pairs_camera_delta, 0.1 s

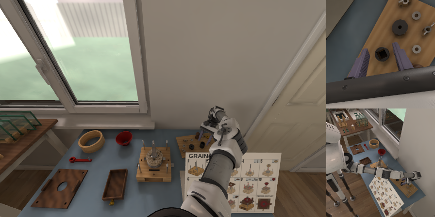R 277 226 782, -35 92 17, -76 -39 52, 48. Base. Camera 721, 0 -80 -60

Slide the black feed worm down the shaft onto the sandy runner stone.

position x=+0 y=+16 z=+11 rotation rx=+0.1 ry=-0.3 rz=-0.3 | base forward=+0 left=+0 turn_left=+0.0
